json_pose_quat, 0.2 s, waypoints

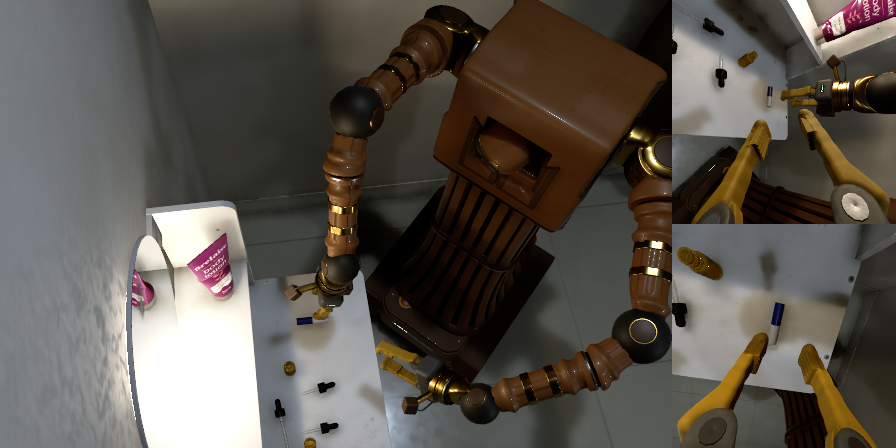R 543 -163 83, 13 -13 -98, -75 -66 -1, 40. L 576 30 172, 4 -90 -44, -16 -44 88, 36. Camera 919 124 1475, -35 -24 -90, -61 80 2
{"right": {"position": [0.543, -0.163, 0.083], "rotation": [0.034, 0.907, -0.410, 0.088], "gripper": 0.040}, "left": {"position": [0.576, 0.030, 0.172], "rotation": [0.524, 0.847, -0.059, 0.060], "gripper": 0.036}}

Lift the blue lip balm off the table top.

{"right": {"position": [0.545, -0.158, 0.079], "rotation": [0.039, 0.908, -0.410, 0.080]}, "left": {"position": [0.575, 0.029, 0.172], "rotation": [0.524, 0.847, -0.060, 0.059]}}
